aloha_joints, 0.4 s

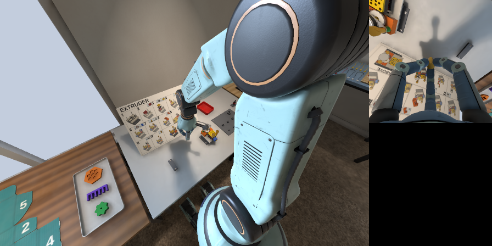R joints 10 4 129 3 37 -102, 324 -59 913, 0 0 -100, 2 100 0, 11, tips 0 -13 146, 12 7 146, -12 7 146. Torso joints 221. Base. Head -36 51. Camera 37 165 1463, 51 -37 -78, -59 -81 0
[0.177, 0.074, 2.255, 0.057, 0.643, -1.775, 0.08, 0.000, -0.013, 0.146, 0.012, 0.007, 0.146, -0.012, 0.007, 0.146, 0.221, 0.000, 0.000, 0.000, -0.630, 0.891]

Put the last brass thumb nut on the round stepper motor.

[0.495, 0.110, 2.117, 0.104, 0.763, -2.552, 0.00, 0.000, -0.005, 0.142, 0.002, 0.001, 0.141, -0.001, 0.001, 0.140, 0.221, 0.000, 0.000, 0.000, -0.628, 0.891]
